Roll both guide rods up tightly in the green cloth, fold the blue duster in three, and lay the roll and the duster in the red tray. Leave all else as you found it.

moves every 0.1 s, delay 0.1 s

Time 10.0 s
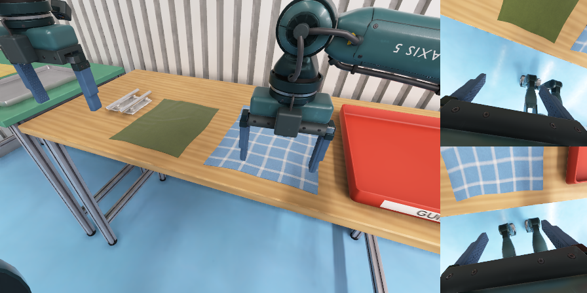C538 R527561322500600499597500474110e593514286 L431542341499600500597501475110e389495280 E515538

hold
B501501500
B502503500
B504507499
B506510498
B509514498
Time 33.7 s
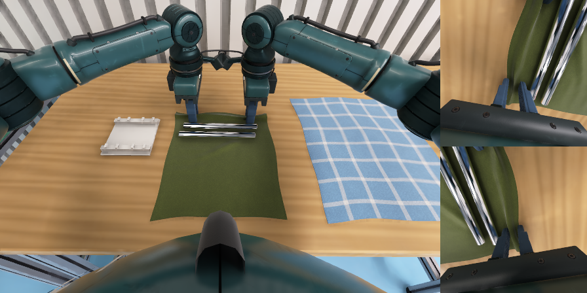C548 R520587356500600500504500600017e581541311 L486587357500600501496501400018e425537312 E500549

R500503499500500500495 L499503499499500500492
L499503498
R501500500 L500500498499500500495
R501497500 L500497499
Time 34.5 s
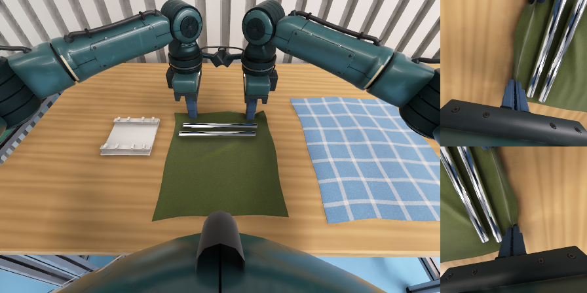C548 R520585355499600500504500600002e581540311 L486584356500600500496500400002e425536312 E500549

hold
hold
R500493492503500499500 L499493492503500500500e491492498
R500486483506500499500 L499486483507500500500e482490495
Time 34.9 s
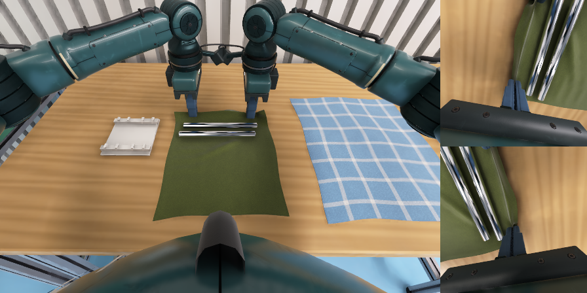C548 R520584355500600500504500600002e581540311 L486584356500600500496500400002e425536312 E500549

R499487477510500500500 L498487477511500500500
R499494476513500500500 L498494476513500500500
R499499479513500499500 L499499479513500500500
R499501482512500499500 L499501483512500500500
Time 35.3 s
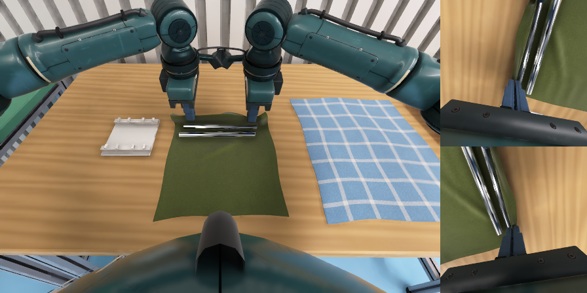C548 R520580347500599514504486599002e588539309 L485579348501599515496515401002e416533309 E500549

R499503484512500499500 L499503485511500500500
R500505485512500499500 L500504486511500500500
R500505486511500500500e506499497 L499505486512500500500
R500504487511500500500e506499497 L499504487511499500500
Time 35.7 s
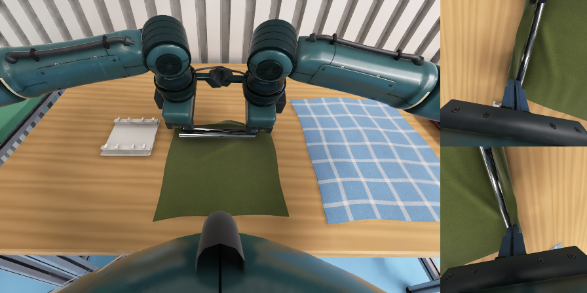C548 R520581339501594533503467594002e593540307 L485580341502595532496532405002e411534307 E500549

R500502492 L499502492507500500500
R500501496502500500500 L500501497
L500502499500500500500
R500501500
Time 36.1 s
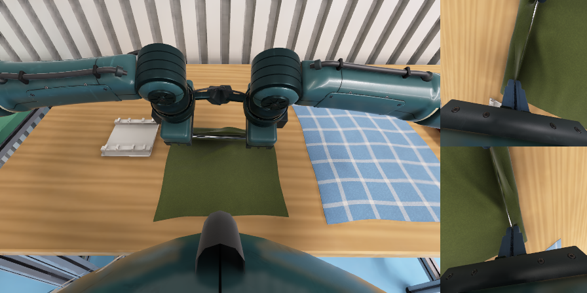C548 R520582336501591542504458590002e594540306 L485582337502591542496542409002e409535306 E500549

R500501501500500499518 L500500500500500500518
R500501500
hold
hold
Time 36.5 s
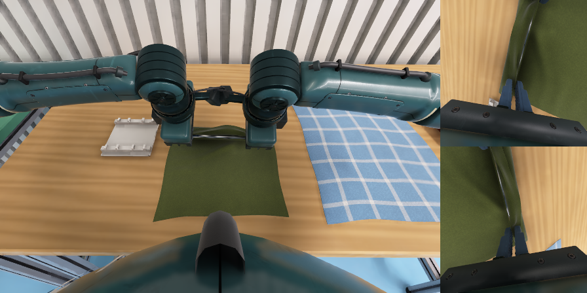C548 R520582336502590543503457590011e594540306 L485582337502591542496542409013e409535306 E500549

L500500499
R500500499
R500500497499500500500 L500500497
R500501493496500500500 L499501493496500501500
